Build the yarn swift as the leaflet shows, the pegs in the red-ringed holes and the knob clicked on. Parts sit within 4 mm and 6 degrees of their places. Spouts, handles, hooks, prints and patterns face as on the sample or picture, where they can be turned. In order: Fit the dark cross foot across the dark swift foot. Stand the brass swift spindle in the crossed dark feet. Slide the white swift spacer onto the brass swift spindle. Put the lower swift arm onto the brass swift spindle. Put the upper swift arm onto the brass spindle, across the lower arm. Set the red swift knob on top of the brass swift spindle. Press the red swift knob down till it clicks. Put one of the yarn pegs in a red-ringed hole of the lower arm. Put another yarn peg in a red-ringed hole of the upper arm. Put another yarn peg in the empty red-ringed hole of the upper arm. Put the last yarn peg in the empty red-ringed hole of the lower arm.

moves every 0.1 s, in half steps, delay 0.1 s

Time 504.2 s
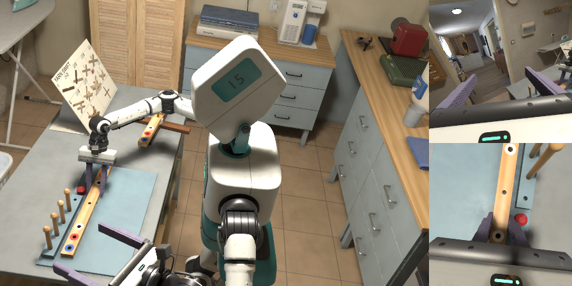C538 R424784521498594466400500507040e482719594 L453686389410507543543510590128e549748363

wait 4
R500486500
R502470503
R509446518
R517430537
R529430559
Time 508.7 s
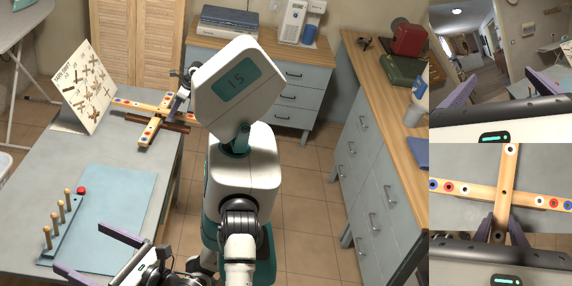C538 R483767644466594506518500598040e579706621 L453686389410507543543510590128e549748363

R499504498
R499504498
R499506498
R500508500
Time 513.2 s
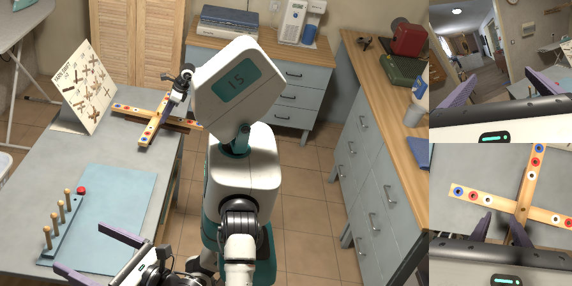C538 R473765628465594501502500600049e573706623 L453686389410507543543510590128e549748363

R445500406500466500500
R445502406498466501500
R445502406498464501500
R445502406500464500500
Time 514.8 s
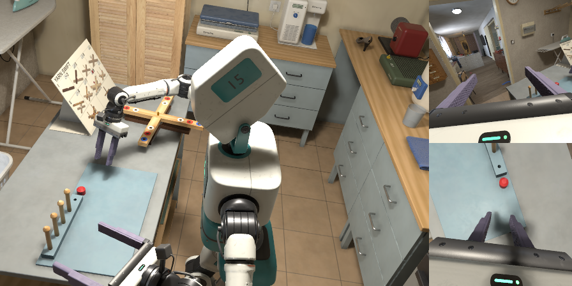C538 R425766545484594470413501549049e498709612 L453686389410507543543510590128e549748363

R451512414501470502500
R455516423501478502500
R464522442498486501500
R475526459
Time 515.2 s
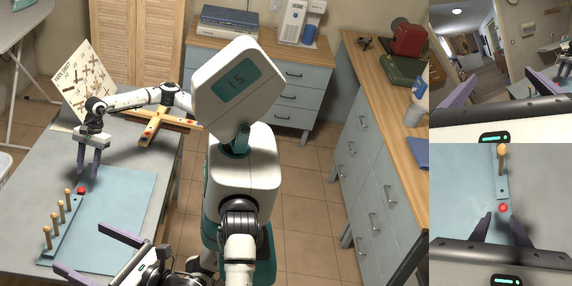C538 R414769527490594468404500530049e482711595 L453686389410507542543510590128e549748363

R486524478
R494518492
R500510500
hold
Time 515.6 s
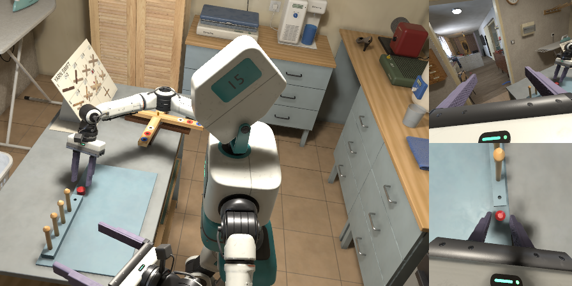C538 R412774523491594467404500529049e479713589 L453686389410507543543510590128e549748363

hold
R498500501
hold
R500502500
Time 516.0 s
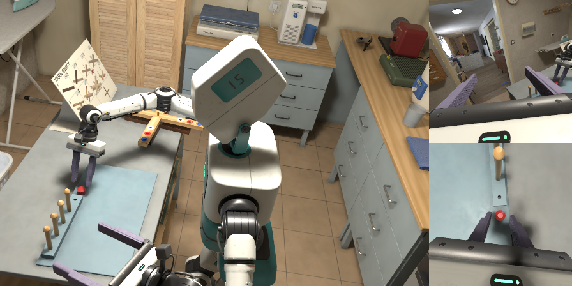C538 R411774523490594467404500529049e479713590 L453686389410507543543510590128e549748363

R500508497
R499516496
R498526494
R498530494501500502500
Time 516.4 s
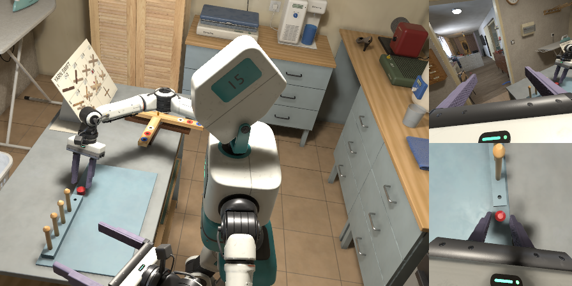C538 R411776522490594467404500529049e479714589 L453686389410507543543510590128e549748363

R498528494
R499522496
R498516497
R499512498
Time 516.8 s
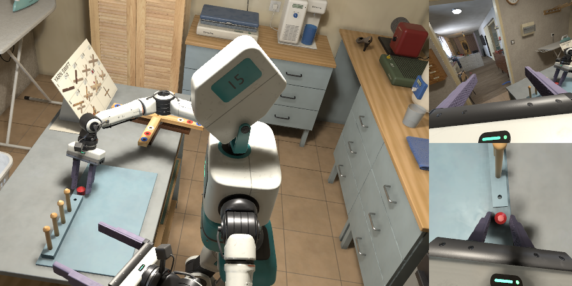C538 R411782521490594467404499529049e478717588 L453686389410507543543510590128e549748363

R499508498
hold
R500500500
R501500502500500500460
R501500502500500500460
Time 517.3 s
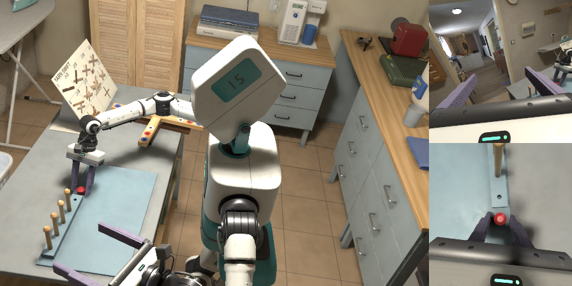C538 R411783521490594467404499529049e478718588 L453686389410507543543510590128e549748363

R500500500500500500460
hold
R500500500500500500460
R500500500500500500490
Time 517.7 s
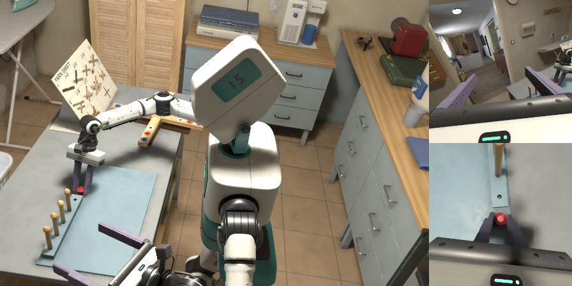C538 R411783521490594467404499529031e478718588 L453686389410507543543510590128e549748363

R500500500500500500490
R500500500500500500490
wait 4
R500486500
R501470504
R508450521500508500500
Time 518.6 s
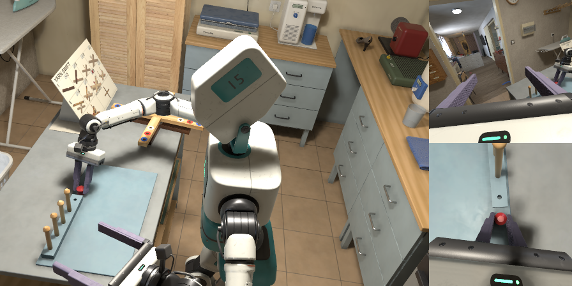C538 R411781521490594467404499529031e478717588 L453686389410507543543510590128e549748363

R516438538500516500500e520462540
R522444553499526498500e531464552
R527458563499534498500e540478557
R529472569500538500500
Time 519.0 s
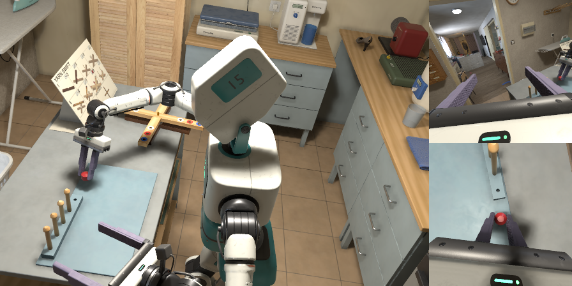C538 R415770530485594469410499543031e483711596 L453686389410507543543510590128e549748363

R529480573502538499500
R529486573500536497500
R529490573499536498500
R531492575500538500500
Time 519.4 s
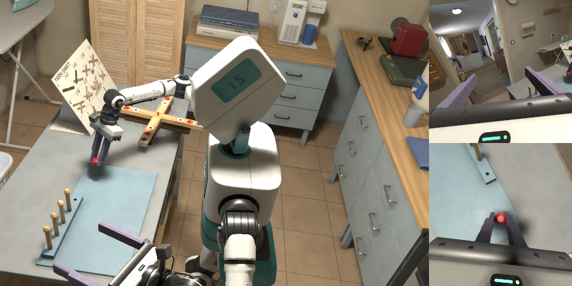C538 R421765546477594475426500567031e494708609 L453686389410507543543510590128e549748363

R531494575502538499500
R531494575502536499500
R531494575500536500500
R533494575500538500500
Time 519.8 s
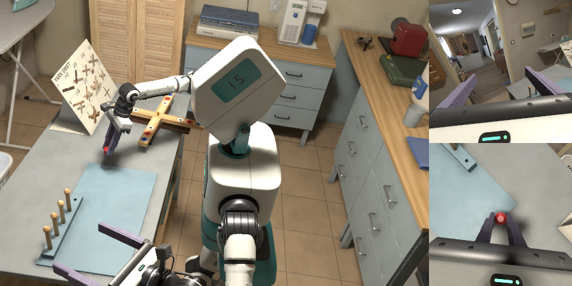C538 R428764563470594483448499586031e507708618 L453686389410507543543510590128e549748363

R533494575502538499500
R532494576502536499500
R532494576500536500500
R533496575500538500500
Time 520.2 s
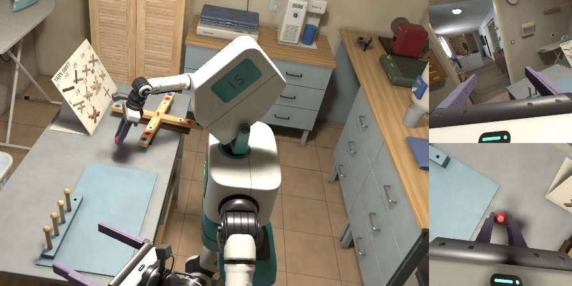C538 R436762580466594492475499597031e520708624 L453686389410507543543510590128e549748363

R533494575502538499500
R532494576502538499500
R533494575500536500500
R533494575500536500500
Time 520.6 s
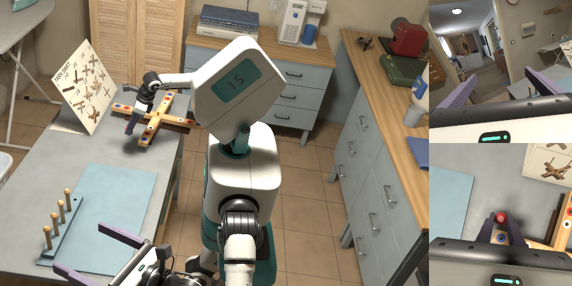C538 R443761596466594502504499600031e532707627 L453686389410507543543509590128e549748363

R535494577500538500500
R535494577502538499500
R535494574502538499500
R535496574500538500500
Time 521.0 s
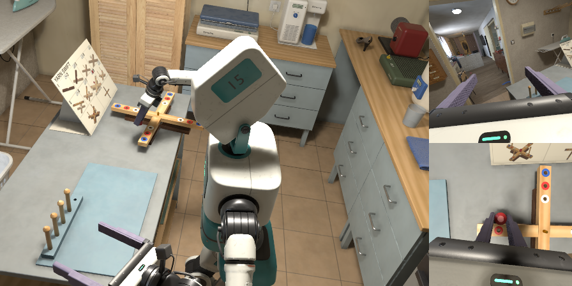C538 R451760613467594512532499595031e543707628 L453686389410507543543510590128e549748363

R535496577500538500500
R535496577502538499500
R535498574502536499500
R536502575500534500500e526506498 Le501500502
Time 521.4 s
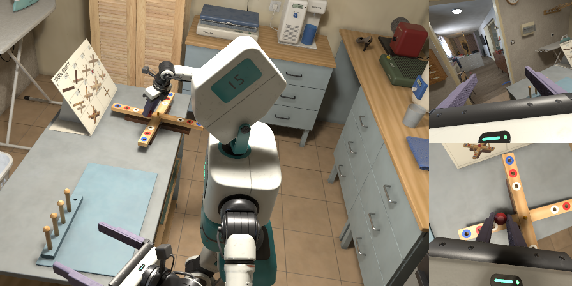C538 R459759630472594521558499582031e550707628 L453686389410507543543510590128e549748363

R536506575500530500500
R531514565500520500500
R524522549502510499500
R513522528
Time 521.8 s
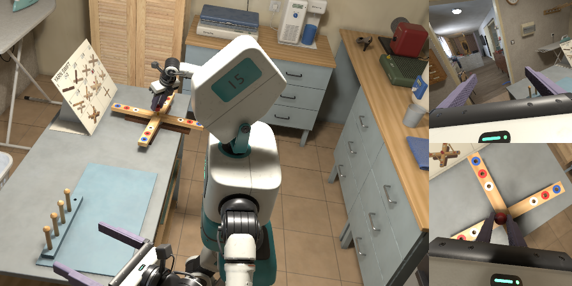C538 R466761645477594525572500569031e556708627 L453686389410507543543510590128e549748363

R504520509
hold
R500504500
hold
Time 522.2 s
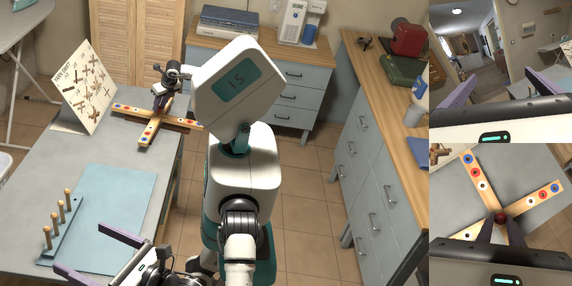C538 R467765647477594526573499569031e557707627 L453686389410507543543510590128e549748363

hold
R500502500
R498504501
R498506501
R499508498
R500508500
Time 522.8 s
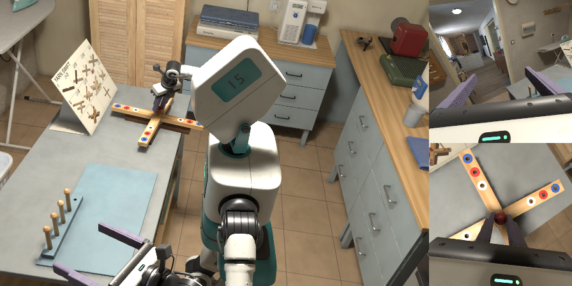C538 R467766647477594526573499569031e557707627 L453686389410507543543510590128e549748363

R500510500
R500512500498500501500
R500514500
R500512500
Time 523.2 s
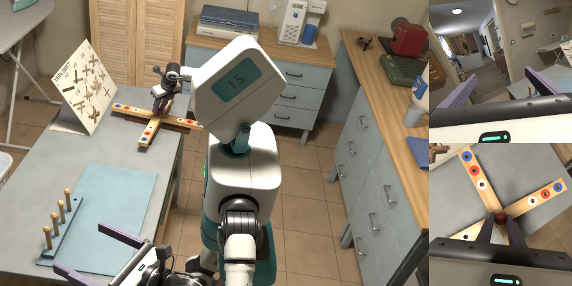C538 R467768647477594525573499569031e557707627 L453686389410507543543510590128e549748363

R500510500
R500508500
hold
hold
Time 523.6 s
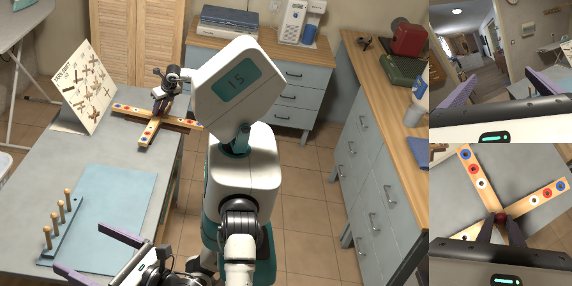C538 R467770647476594525573500569031e558707627 L453686389410507543543510590128e549748363

R502506499500500500511
hold
hold
hold
R500498500
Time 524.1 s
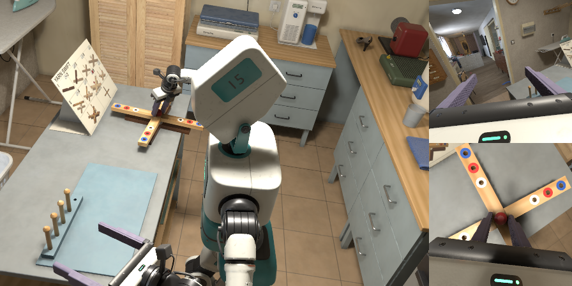C538 R467771647476594525572499569042e558707627 L453686389410507543543510590128e549748363

R500488500
R498478501
R498466501
R497460502
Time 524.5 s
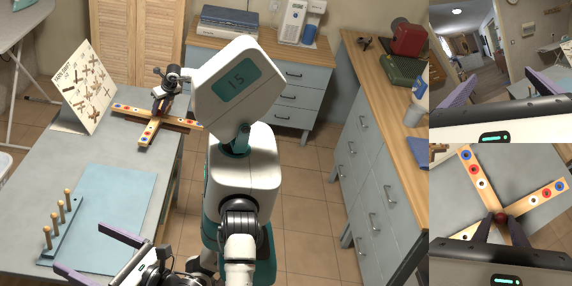C538 R467768647476594525573500569042e558707627 L453686389410507543543510590128e549748363

R494472505
R490488507
hold
hold
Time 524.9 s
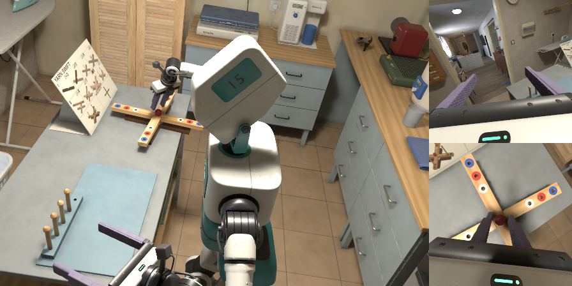C538 R466762648476594525573500569042e556707627 L453686389410507543543510590128e549748363

hold
R500500500500500500460
R500500500500500500460
R500500500500500500460
hold
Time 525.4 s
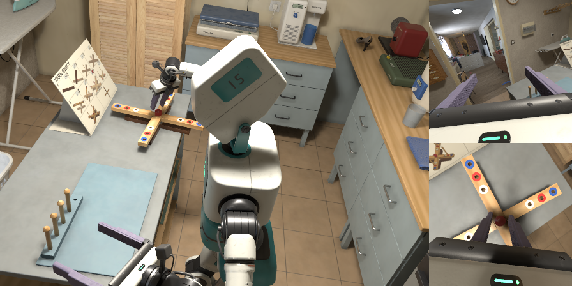C538 R465762648476594525572500569031e556707627 L453686389410507543543510590128e549748363

R501500502500500500479
hold
R500504500
R500508500
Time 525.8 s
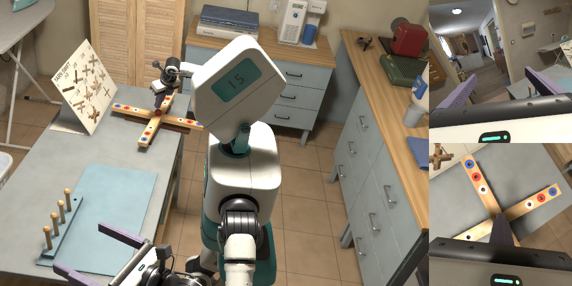C538 R465762649476594525572500569000e556707627 L453686389410507543543510590128e549748363

R500512500
R500512500
R500508500
R500506500
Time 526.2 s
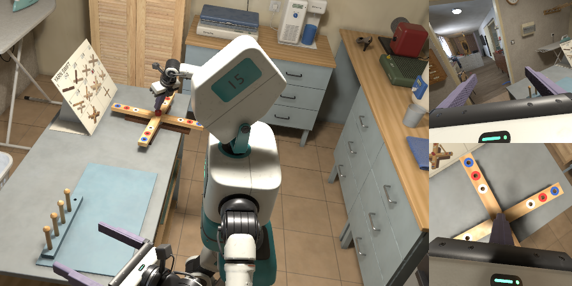C538 R465764649476594525572500569000e556707627 L453686389410507543543510590128e549748363

hold
hold
R501514502
R503522500
R506532501
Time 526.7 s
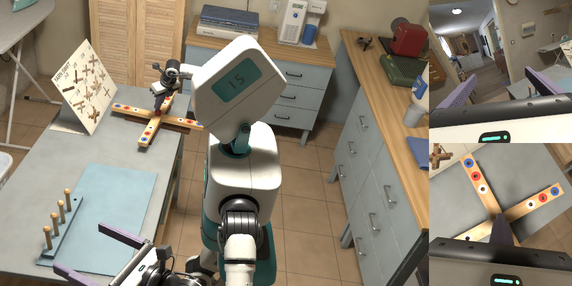C538 R465764649476593526572500569000e556707627 L453686389410507543543509590128e549748363

R506540501
R506546501
R507552502
R507554502
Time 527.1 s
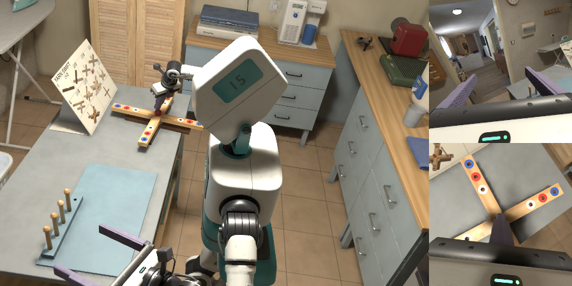C538 R465765649474593527572500569000e557707627 L453686388410506543543509590128e549748363

hold
hold
R507542500496500491536
R504526499
R498496494495500494500
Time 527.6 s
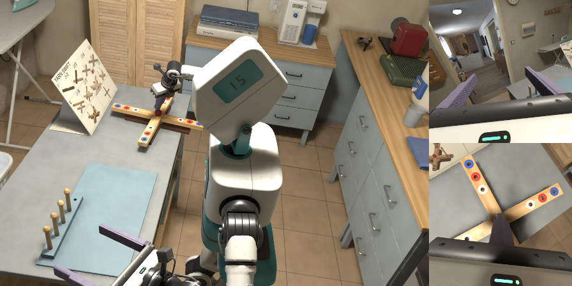C538 R466765649474593527573500569000e557707627 L453687388410507543543509590128e549748363

R491464482e482504503
R477446450498494501500e476504505
R471454417500486500500e470500503
R467476402500480500500e465498503
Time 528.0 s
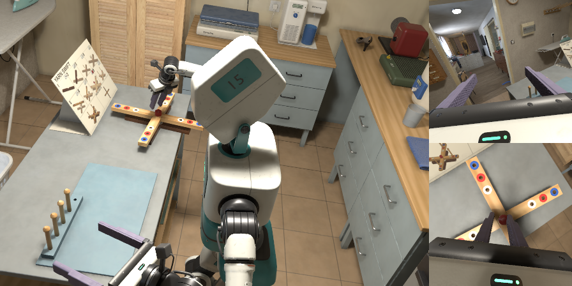C538 R463758643476594525571500570036e554707628 L453686389410507543543510590128e549748363

R466492398500476500500
R468498397500474500500
R470502395500474500500
R468506397498474501500
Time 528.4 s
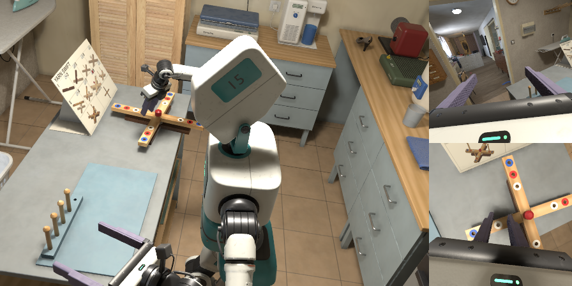C538 R456755621472594521558499581036e545707628 L453686389410507543543510590128e549748363

R469506398498474501500
R471504397500474503500
R470504395500474503500
R468506397500474500500e432494483
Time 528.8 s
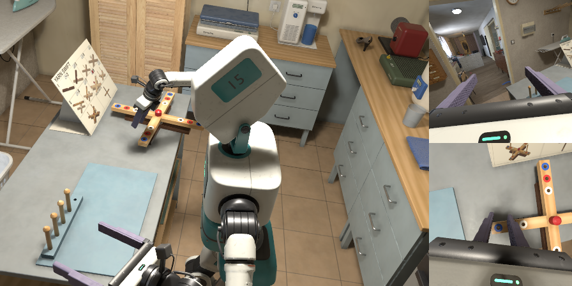C538 R449756598467593515541499591036e534707627 L453686389410507543543510590128e549748363

R468506397500474500500e427492479
R470504395498474501500e430494477
R471506397498474501500
R470504395498474501500
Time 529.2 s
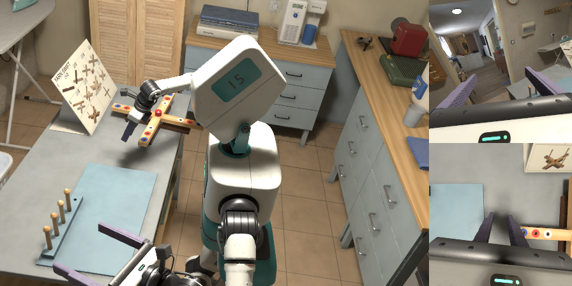C538 R442757575465593509522499598036e518706623 L453686389410507543543510590128e549748363

R470506395498474501500
R471504397500474503500
R471504397500474503500
R470506395498474501500e433494443
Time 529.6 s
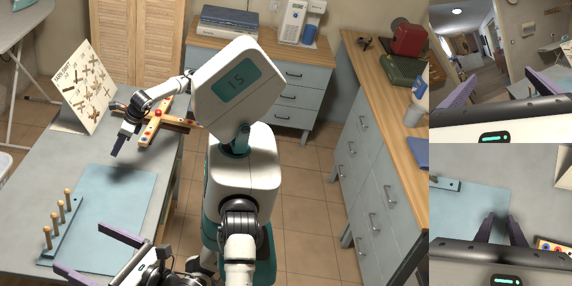C538 R435758552463593502502499600036e501706614 L453686389410507543543510590128e549748363

R470506395498474501500
R471504397498474501500
R471506397498474501500
R468508397500474503500
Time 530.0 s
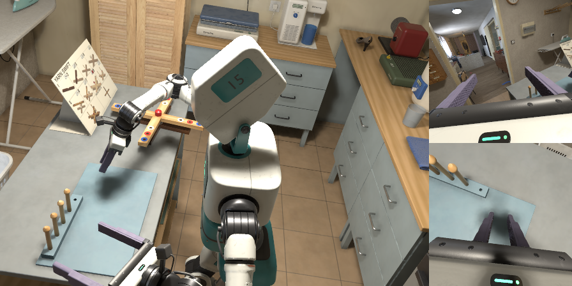C538 R429759529463593494483500598036e486705600 L453686389410507542543510590128e549748363

R468512399500476503500
R466516408498478501500
R465520419498482501500
R466524438497490502500
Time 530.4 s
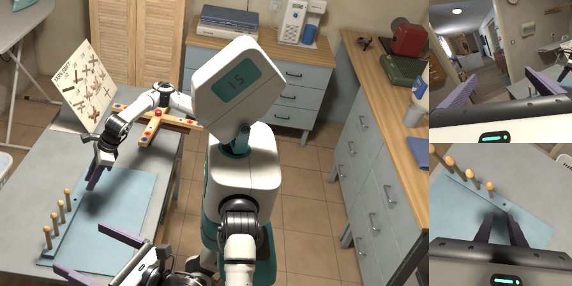C538 R421762507464593487465499594036e476707584 L453686389410507542543510590128e549748363

R472526459
R479522478
R486516491
R493508498
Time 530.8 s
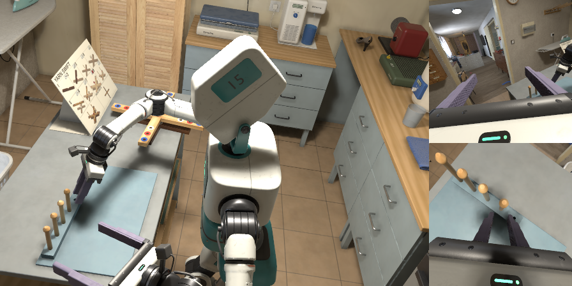C538 R415767497464592485461500592036e472710575 L453686389410507543543510590128e549748363

hold
hold
R494506499
R488514497
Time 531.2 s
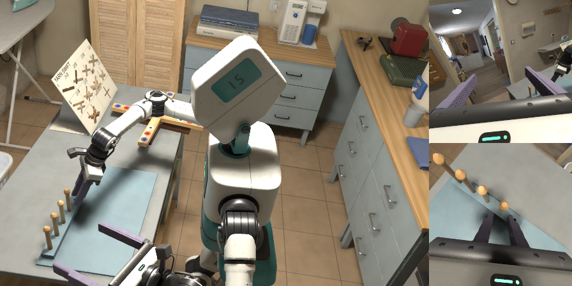C538 R414768496464592484461500592036e472710574 L453686389410507543543510590128e549748363

R482522493
R478526491
R481524492
R485520494501498502500
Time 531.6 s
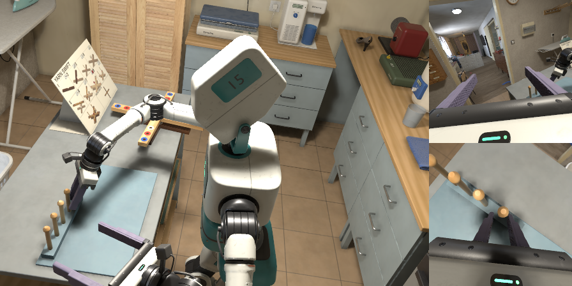C538 R410773495464592484461500592036e471712572 L453686389410507543543510590128e549748363

R489514496
R490510497500500500500
hold
hold
